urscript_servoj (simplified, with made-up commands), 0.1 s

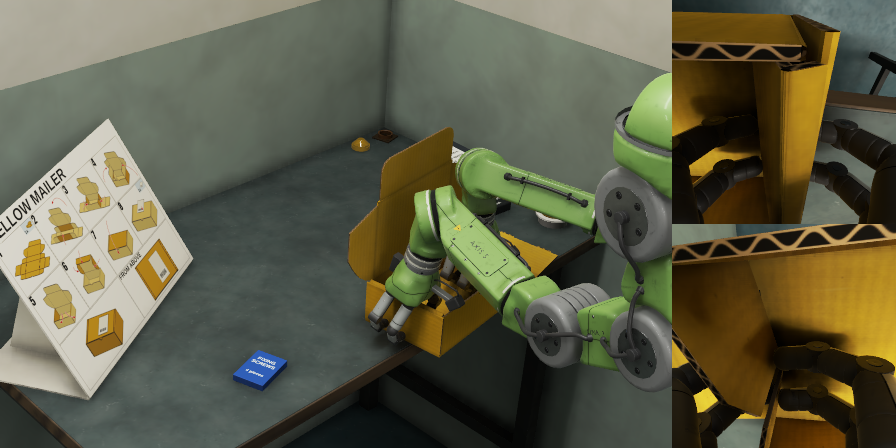R joints -17 -2 65 33 27 -112 -40, 551 -98 806, 11 -15 -98, -3 99 -15, 0, tips 18 -15 128, 18 1 122, -18 3 124, -18 -13 131. L joints -13 -18 70 47 28 -105 -38, 537 108 812, 23 3 -97, -10 100 0, 31, tips 18 19 130, 18 -27 135, -18 -24 133, -18 19 131. Torso joints 690. Base. Camera -430 1244 1876, 61 -62 -50, -70 -72 3
right: servoj([-0.2980, -0.0383, 1.1270, 0.5692, 0.4627, -1.9517, -0.6896])
right: rq_move(254)
right: set_thumb([0.018, -0.015, 0.128])
right: set_index([0.018, 0.001, 0.122])
right: set_middle([-0.018, 0.003, 0.124])
right: set_ring([-0.018, -0.013, 0.131])
left: servoj([-0.2345, -0.3130, 1.2245, 0.8227, 0.4963, -1.8272, -0.6692])
left: rq_move(193)
left: set_thumb([0.018, 0.019, 0.130])
left: set_index([0.018, -0.027, 0.135])
left: set_middle([-0.018, -0.024, 0.133])
left: set_ring([-0.018, 0.019, 0.131])
set_torso([0.690])
set_base([0.000, 0.000, 0.0000])

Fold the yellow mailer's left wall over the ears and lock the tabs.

right: servoj([-0.2966, -0.0379, 1.1028, 0.5686, 0.4541, -1.9218, -0.7026])
right: rq_move(255)
right: set_thumb([0.018, -0.003, 0.121])
right: set_index([0.018, -0.009, 0.119])
right: set_middle([-0.018, -0.010, 0.118])
right: set_ring([-0.018, 0.012, 0.113])
left: servoj([-0.2585, -0.4200, 1.2068, 0.9638, 0.3676, -1.6661, -0.7123])
left: rq_move(199)
left: set_index([0.018, -0.023, 0.133])
left: set_middle([-0.018, -0.020, 0.131])
